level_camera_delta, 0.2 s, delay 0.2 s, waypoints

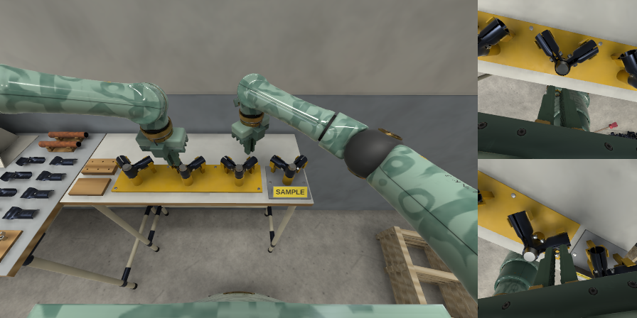R 36 446 418, 1 100 0, 76 0 65, 9. L -194 419 344, -1 100 8, 100 2 -3, 9. Base. Head 0 50. Camera 588, 0 77 64, 100 0 0

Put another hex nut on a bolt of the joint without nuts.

R470545503501501501491 L528492531565514490491 B500500500 E502500
